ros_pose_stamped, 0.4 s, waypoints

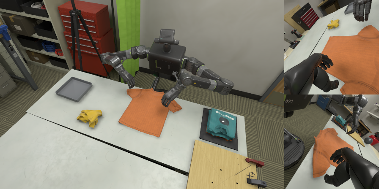R 414 -201 103, 0 0 -100, 11 99 0, 51, tips 15 14 124, 21 80 125, 4 80 125, -13 79 121, -27 82 109. L 477 148 122, -9 0 -100, -77 64 7, 50, tips 15 -14 124, 21 -80 125, 4 -80 125, -13 -79 122, -28 -82 109. Base. Camera 1280 261 1026, -64 -25 -73, -39 92 2
right_pose: {position: {x: 0.4144, y: -0.2011, z: 0.1026}, orientation: {x: 0.055, y: 0.998, z: 0.002, w: 0.000}}
right_gripper: {position: 0.0506}
right_thumb: {thumb_x: 0.0152, thumb_y: 0.0140, thumb_z: 0.1240}
right_index: {index_x: 0.0207, index_y: 0.0796, index_z: 0.1250}
right_middle: {middle_x: 0.0040, middle_y: 0.0796, middle_z: 0.1250}
right_ring: {ring_x: -0.0127, ring_y: 0.0795, ring_z: 0.1215}
right_little: {little_x: -0.0274, little_y: 0.0819, little_z: 0.1091}
left_pose: {position: {x: 0.4774, y: 0.1476, z: 0.1223}, orientation: {x: 0.424, y: -0.905, z: -0.018, w: 0.041}}
left_gripper: {position: 0.0501}
left_thumb: {thumb_x: 0.0148, thumb_y: -0.0144, thumb_z: 0.1239}
left_index: {index_x: 0.0210, index_y: -0.0795, index_z: 0.1251}
left_middle: {middle_x: 0.0040, middle_y: -0.0795, middle_z: 0.1253}
left_ring: {ring_x: -0.0126, ring_y: -0.0794, ring_z: 0.1220}
left_little: {little_x: -0.0280, little_y: -0.0820, little_z: 0.1095}
base: {forward: 0.0000, left: 0.0000, turn_left: 0.000}

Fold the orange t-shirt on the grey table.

right_pose: {position: {x: 0.4129, y: -0.1934, z: 0.0938}, orientation: {x: 0.051, y: 0.999, z: 0.002, w: 0.000}}
right_gripper: {position: 0.0358}
right_thumb: {thumb_x: 0.0152, thumb_y: 0.0217, thumb_z: 0.1241}
right_index: {index_x: 0.0207, index_y: 0.0722, index_z: 0.1250}
right_middle: {middle_x: 0.0041, middle_y: 0.0723, middle_z: 0.1255}
right_ring: {ring_x: -0.0127, ring_y: 0.0728, ring_z: 0.1215}
right_little: {little_x: -0.0275, little_y: 0.0734, little_z: 0.1091}
left_pose: {position: {x: 0.5293, y: 0.0884, z: 0.1172}, orientation: {x: 0.370, y: -0.929, z: -0.011, w: 0.024}}
left_gripper: {position: 0.0345}
left_thumb: {thumb_x: 0.0149, thumb_y: -0.0223, thumb_z: 0.1240}
left_index: {index_x: 0.0209, index_y: -0.0715, index_z: 0.1251}
left_middle: {middle_x: 0.0040, middle_y: -0.0709, middle_z: 0.1253}
left_ring: {ring_x: -0.0126, ring_y: -0.0718, ring_z: 0.1221}
left_little: {little_x: -0.0270, little_y: -0.0733, little_z: 0.1095}
